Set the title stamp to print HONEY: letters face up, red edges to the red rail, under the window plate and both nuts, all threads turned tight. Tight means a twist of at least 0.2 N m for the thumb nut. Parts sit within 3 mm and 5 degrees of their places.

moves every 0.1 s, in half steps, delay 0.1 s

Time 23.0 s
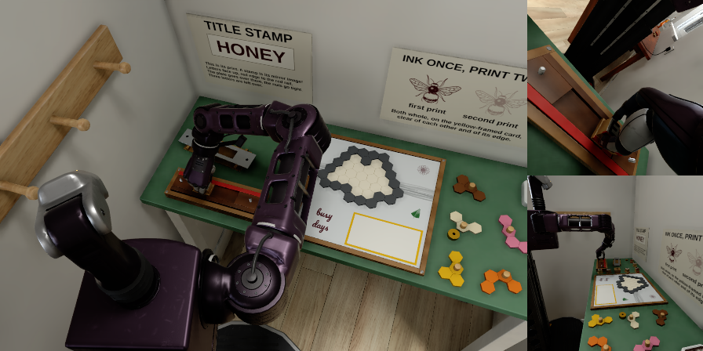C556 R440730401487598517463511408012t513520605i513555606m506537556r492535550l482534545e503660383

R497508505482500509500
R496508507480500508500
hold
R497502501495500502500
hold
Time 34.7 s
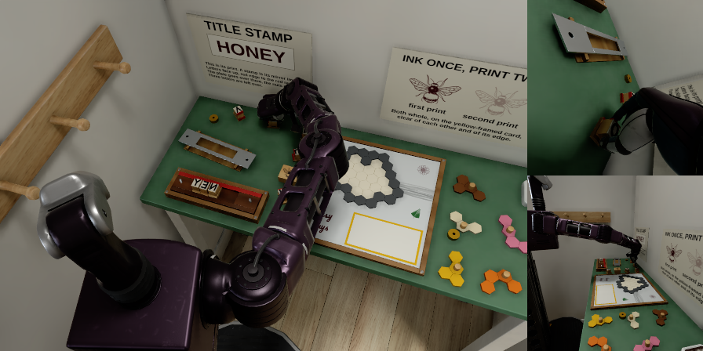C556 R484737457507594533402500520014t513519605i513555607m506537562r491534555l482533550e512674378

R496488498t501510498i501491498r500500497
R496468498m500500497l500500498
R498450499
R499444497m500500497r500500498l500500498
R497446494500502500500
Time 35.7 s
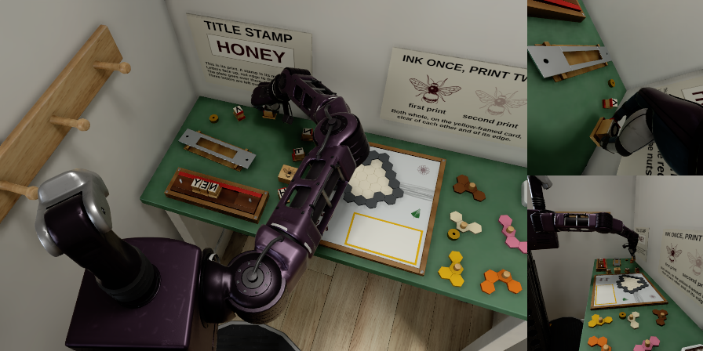C556 R481722453512594532406501534013t513520605i513554606m506537556r492534551l482533546e520657375

R477498461499530502500e464416504
R485500472497524501500e464442504
R485500472496520500500e474462502
R484502471497520501500e495484497
R484502471498520499500e520510492
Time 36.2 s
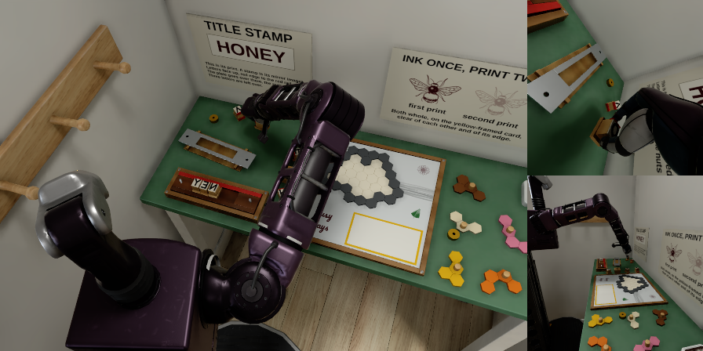C556 R476722443520594527418501557013t513520605i513554606m506537556r492535550l482534545e514638375

R483498476500522500500
R483498476500524500500
R470500455500540500500e530550495
R455500427498564499500e516560504
R446496409500580500500e484544518
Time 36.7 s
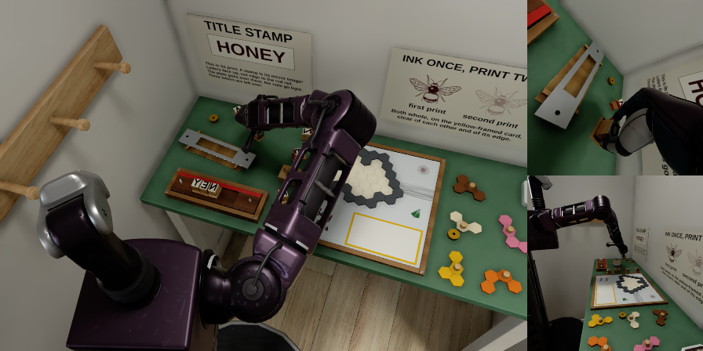C556 R472722436525595521432502573013t513520605i513554606m506537556r492535550l482534545e520644373

R443496402500586500500e441512535
R440500403500586500500e397476546
R440502403497586501500e369450544
R447502407498582499500e353430531
R456500416498574499500e351428513
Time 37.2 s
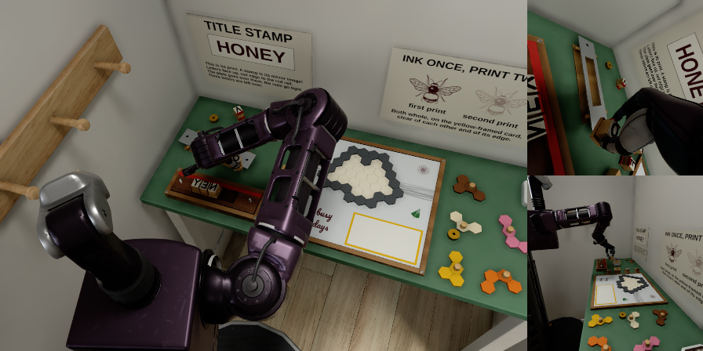C556 R458722413531595501494501600013t513520605i513554606m506537556r492535550l482534545e505645380

R467498433499558497500e378442500
R477498454496542498500e413460493
R488500476496522498500e453480496
R496500491498510499500
R499500497
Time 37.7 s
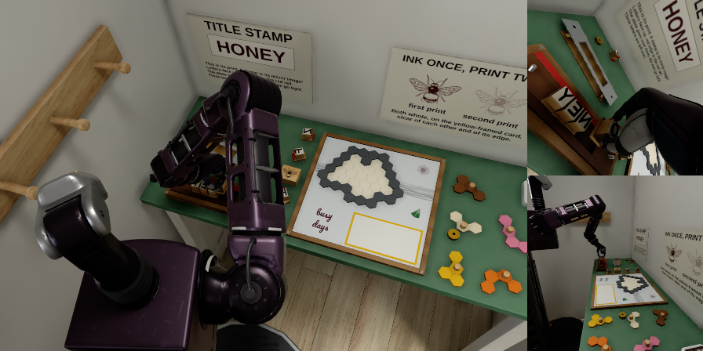C556 R451722398528595487536502593013t513520605i513554606m506537556r492535550l482534545e480634382

hold
hold
R500514500494500503500e500502500
R502528501487500507500e507510504
R502534501484500510500e515518506
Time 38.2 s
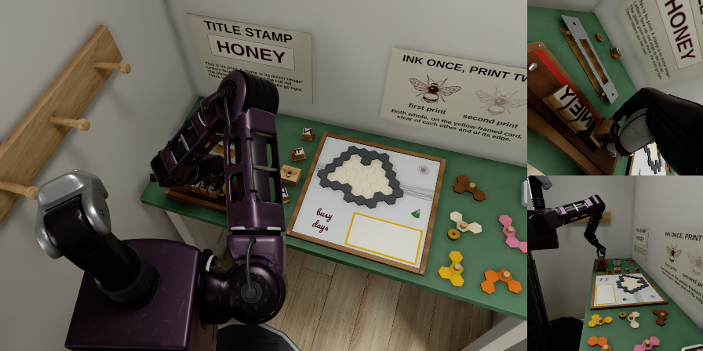C556 R451724398527595484537505593013t513520605i513554606m506537556r492535550l482534545e479634382

R501528503485500508500
R499522502
R497516501
R499510502499500502500
R501504503501500503500
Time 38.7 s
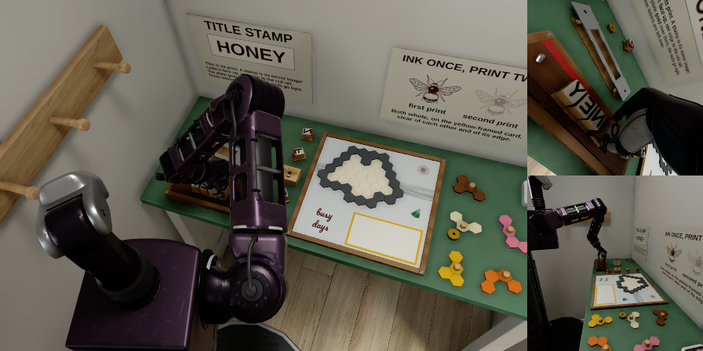C556 R451730399523594476537514592013t513520605i513554606m506537556r492535550l482534545e481638383

R499504502507500499500
R495506497515500497500
R489508494519500494500
R490506493520500492500e473514504
R494502495514500494500e485512503
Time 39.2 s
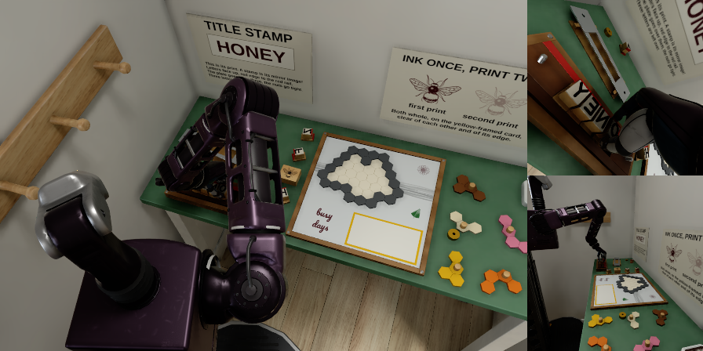C556 R450731399524596485537505593013t513520605i513554606m506537556r492535550l482534545e479639383

hold
R499500497
hold
hold
R498500499501500503500t501504500i501495499
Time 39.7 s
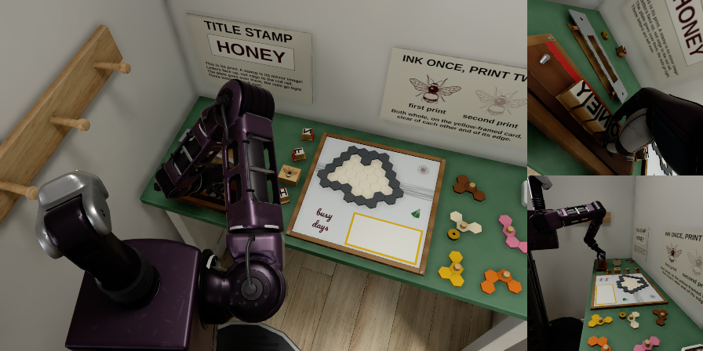C556 R450732399526596490537500593013t513520605i513554606m506537556r492535550l482534545e477641384

Rt500499500i500499500
R499500497501500503500t500498500i500502500
R499496497t500496500i500504500
R499480497t500490500i500514499m500500502r500500501l500500501e497476494
R498462499t500489500i500517499m500499503r500500502l500500502e498458487
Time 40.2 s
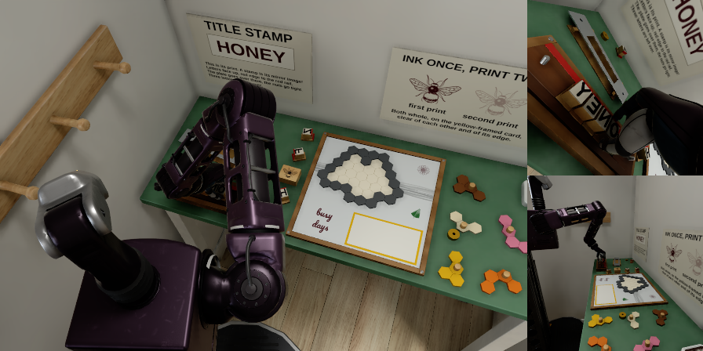C556 R450731399525596490537500593017t513516605i513557606m506537556r492535550l482534545e478641384

R498456499t500494500i500512499m499500505e495450484
R503460499i500504499l500500502e506454485
R522468498501492503500t500501500i500499500m500500503r500500502e525462486
R543478495503480508500e566472487
R578488493503466515500m500500501l500500501e623484481
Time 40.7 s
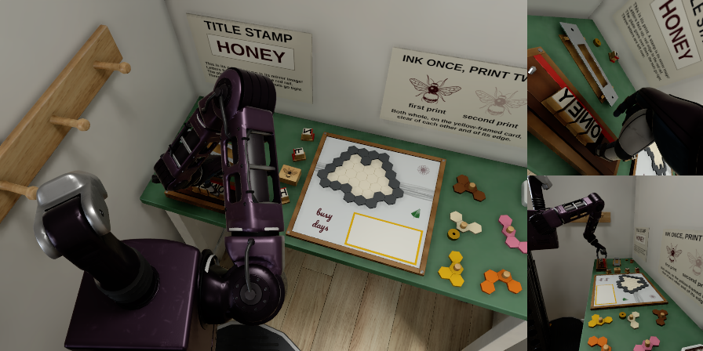C556 R452722399524597491534500594031t513509605i513570605m505537562r492535553l482534548e479631380

R605496489505454521500r500500502e665490465
R615500488504450522500e688498443
R609500485501452521500l501500501e708526413
R600504487499454520500r500499501e712564383
R593518490499458520500e688588366
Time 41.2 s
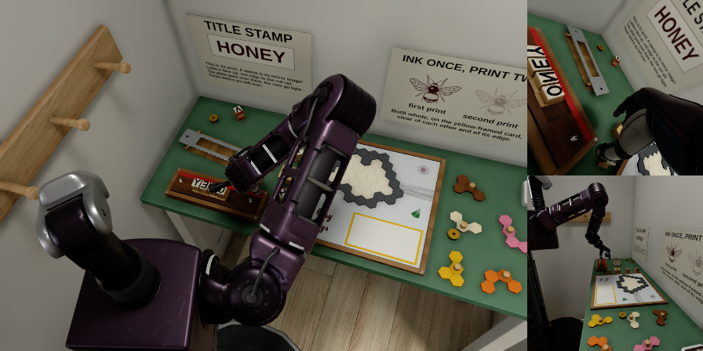C556 R476722397509600499497501600031t513509605i513569606m505537562r492535555l482534549e517630369

R575532494501466516500l500499501e635588381
R545540496501480507500e574576428
R516536499501492503500e531552471
R500522500e507528495
Re504510497
